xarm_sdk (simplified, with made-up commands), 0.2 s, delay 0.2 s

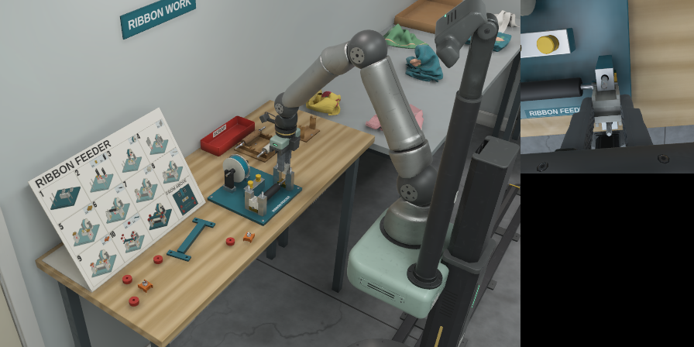R 501 -52 101, 0 0 -100, 1 -100 0, 25. Base. Camera -328 1265 1174, 47 -67 -58, -81 -58 1
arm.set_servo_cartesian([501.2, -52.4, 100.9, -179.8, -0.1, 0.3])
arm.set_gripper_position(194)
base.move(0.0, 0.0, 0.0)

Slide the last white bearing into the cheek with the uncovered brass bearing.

arm.set_servo_cartesian([501.1, -52.4, 63.8, -179.8, -0.1, 0.3])
arm.set_gripper_position(148)
